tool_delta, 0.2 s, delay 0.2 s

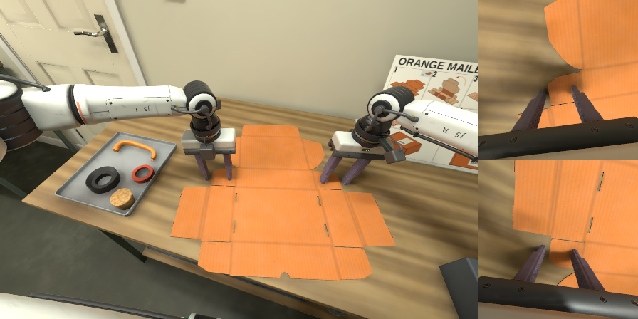R 287 481 345, -6 100 0, -100 -6 4, 58. L -64 481 360, 7 100 0, 100 -7 -4, 59. Base. Head 9 49. Camera 1296, 0 75 66, 100 0 0

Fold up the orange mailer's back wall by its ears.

R500511502498500500499 L499511502499500500499 B500500500 E500500
